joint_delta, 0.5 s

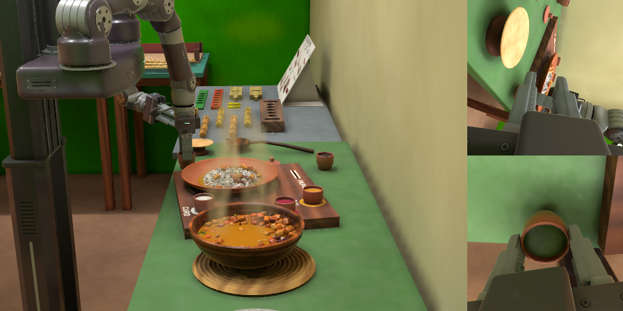R joints -66 74 18 67 0 22 51, 238 220 58, 0 0 -100, 26 -97 0, 52. L joints 98 98 1 75 -134 -79 95, 184 441 109, 80 -54 -26, 22 -14 97, 22. Torso joints 850. Base. Camera 455 -1784 685, -3 95 -30, 100 3 -2

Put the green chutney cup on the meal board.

R533315542660494481540494 L500499500501500501500500 B500500500
